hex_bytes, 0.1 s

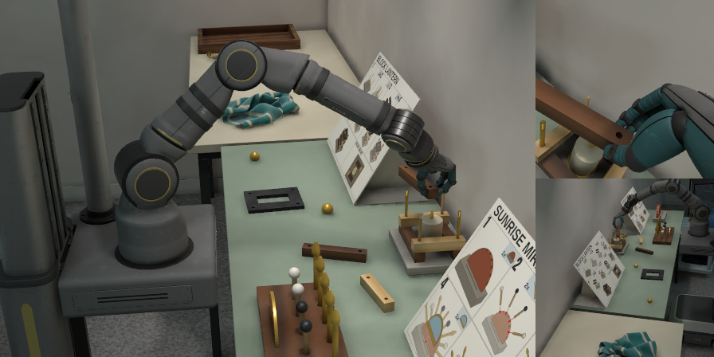R 311 668 1379, -9 94 34, 96 -1 28, 17, tips 13 24 104, 17 53 105, 4 53 105. Base. Camera 836, -1 42 91, 100 3 0

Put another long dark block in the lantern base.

7918A47E67CD805892F93800800800800800800800800800800800800
